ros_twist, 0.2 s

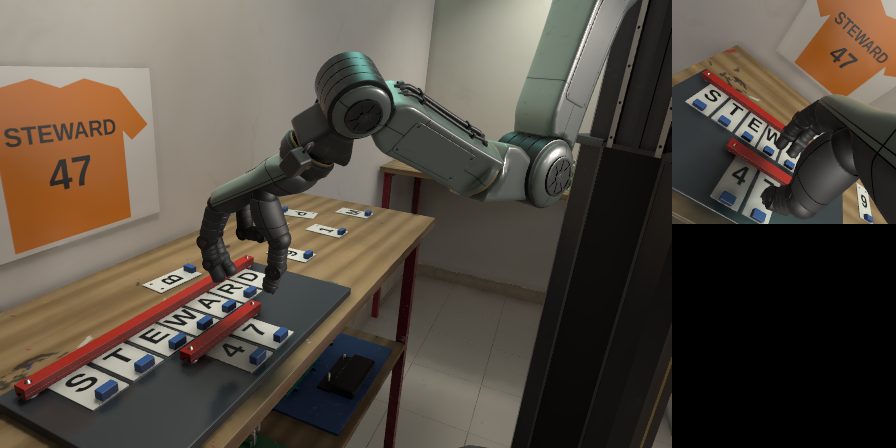R 595 13 119, 1 0 -100, 69 -72 1, 52, tips 19 21 149, 31 92 150, 8 92 150, -13 48 80. Base. Camera 689 551 381, -35 -88 -33, -94 35 6

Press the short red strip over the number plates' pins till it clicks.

twist: {linear: {x: -0.085, y: 0.088, z: 0.126}, angular: {x: 0.00, y: 0.00, z: 0.00}}
gripper: {position: 0.069}
thumb: {thumb_x: 0.001, thumb_y: -0.024, thumb_z: 0.001}
index: {index_x: 0.000, index_y: 0.026, index_z: 0.000}
middle: {middle_x: 0.000, middle_y: 0.026, middle_z: 0.000}
ring: {ring_x: 0.000, ring_y: 0.000, ring_z: 0.000}
cmd_vel: {linear: {x: 0.000, y: 0.000}, angular: {z: 0.00}}
